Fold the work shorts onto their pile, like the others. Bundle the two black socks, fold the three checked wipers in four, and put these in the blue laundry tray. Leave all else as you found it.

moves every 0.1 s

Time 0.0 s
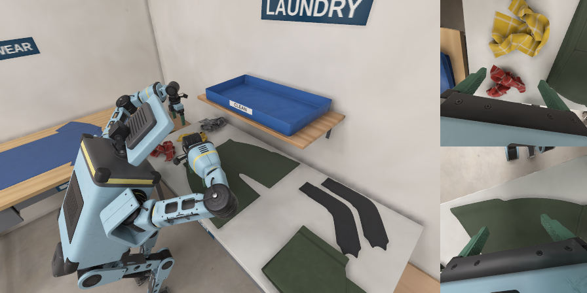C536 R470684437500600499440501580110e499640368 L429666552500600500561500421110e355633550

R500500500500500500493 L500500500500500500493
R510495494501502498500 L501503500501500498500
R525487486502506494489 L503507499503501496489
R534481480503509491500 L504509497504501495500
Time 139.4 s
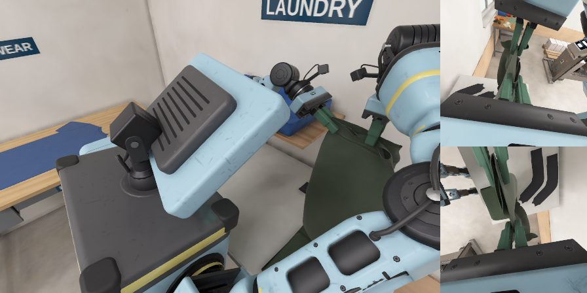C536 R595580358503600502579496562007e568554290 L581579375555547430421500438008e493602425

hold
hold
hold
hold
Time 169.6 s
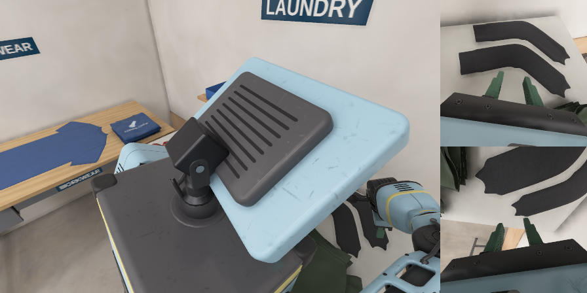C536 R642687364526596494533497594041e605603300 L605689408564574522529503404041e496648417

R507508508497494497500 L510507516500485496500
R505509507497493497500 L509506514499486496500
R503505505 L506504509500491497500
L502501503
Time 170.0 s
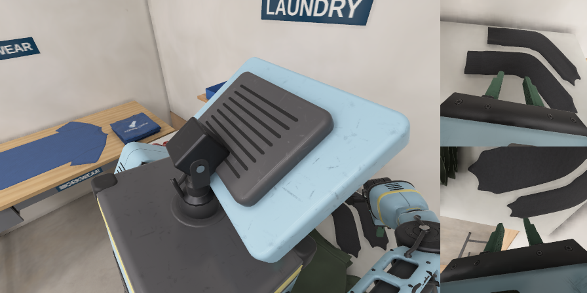C536 R644690367530595492525500597041e602606305 L609692413562571533547500412041e500650412

R501500500500500500500
R500500500
hold
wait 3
R499500500
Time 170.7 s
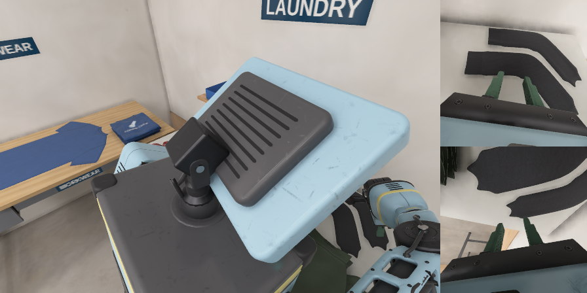C536 R644690367530595492525500597041e602606305 L609692413562571534547500412041e500650412

hold
hold
hold
R501499500 L500499500
R501498500 L501498501
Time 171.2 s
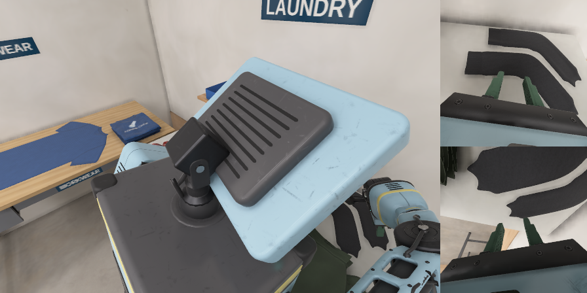C536 R644690367530595492525500597041e602606305 L609692413562571534547500412041e500650412

R500498500e506496499 L501498501e501503506
Re510496498 Le502507509
Re512499497 L499500500e502511510
Re512497496 L501494501e502510510
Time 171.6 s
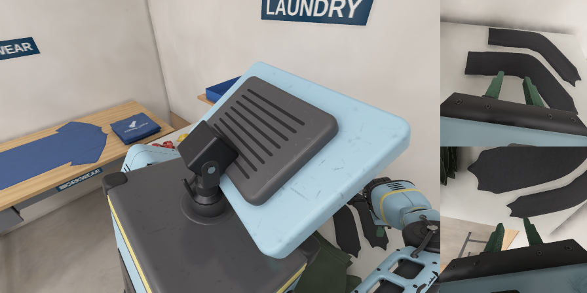C536 R644690367530595493525500597041e606605304 L609691414562571534547500412041e500653415

R500497500e512500496 Le503513510
Re513502496 Le504516510
Re513502495 Le504517511
Re512504495 Le505518511
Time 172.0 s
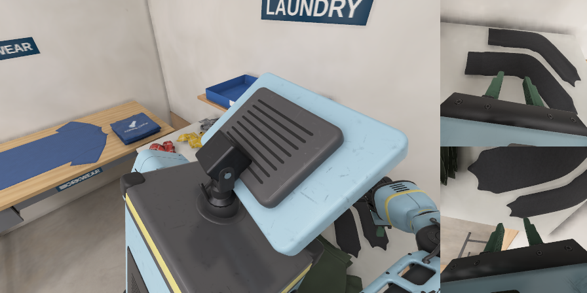C536 R644690367530595493525499597041e611606302 L609692413562571534547500412041e502659419

Re511506495 Le506519510
R500498500e510507495 Le506519509
Re508509496 L500499500e507519509
R500499499e507510496 Le507518508
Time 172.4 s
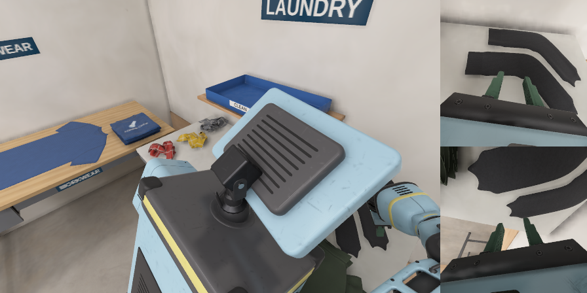C536 R644689367530595493525499597041e615610300 L609692413562571534547500412041e505668423

R500500499499500500500e506510496 Le507517507
Re505511497 Le507516506
Re504511497 Le507516505
R499500500e503510497 L500500500e507515504
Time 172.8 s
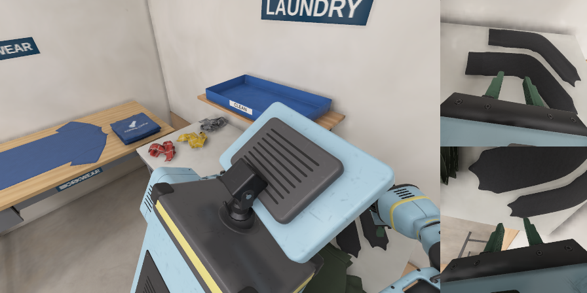C536 R644689367530595492525500597041e618614298 L609691413562571534547500412041e508675426

Re503510497 L500501500e507514504
Re502511497 Le507514504
Re502511497 Le508514504
R500501499e501511497 Le508513503
